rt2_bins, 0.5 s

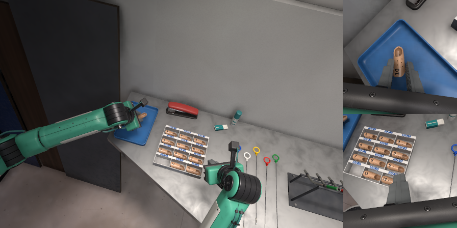R 531 -314 131, 57 28 -77, 44 -90 0, 0. L 694 12 33, 59 -17 -79, -69 -61 -38, 22. Camera 186 -193 832, 58 8 -81, 26 -96 10

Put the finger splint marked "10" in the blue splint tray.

0 128 128 128 128 128 128 255 128 128 123 128 128 128 207
